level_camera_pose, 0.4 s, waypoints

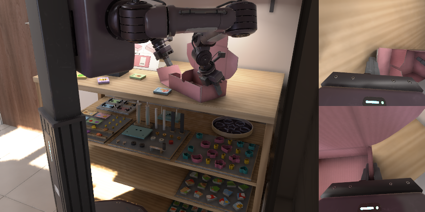R 258 476 1242, 43 85 29, 57 -1 -82, 9. L 65 458 1534, 47 86 -20, 50 -45 -74, 0. Base. Camera 506, 0 40 92, 100 0 0
R565619561543585529557499418009 L516615633547586480550455426000 B500500500

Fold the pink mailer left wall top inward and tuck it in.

R564622561545584530557499418008 L520618627563577488548449428040 B500500501
